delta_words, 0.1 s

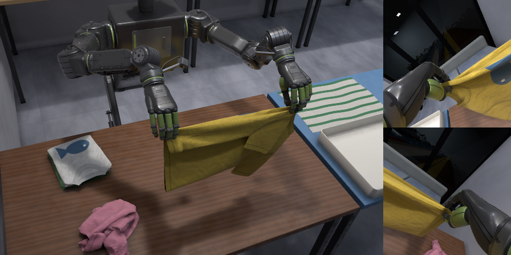R -15 752 789, 14 93 -34, 33 -37 -87, 2, tips 16 42 123, 21 59 125, 4 58 125, -12 54 122, -28 57 109. L 348 752 924, 13 93 -35, -32 37 87, 3, tips 16 -40 123, 20 -58 125, 4 -59 125, -12 -54 122, -27 -56 110. Base. Camera 1138, 4 68 74, 100 -6 0

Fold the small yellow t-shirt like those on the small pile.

R right 0 close 2t500506498i499495498m500498499r500500500l500500500 L right 0 close 3t500494498i500505498m500501499r500500500l500499500 B500500500
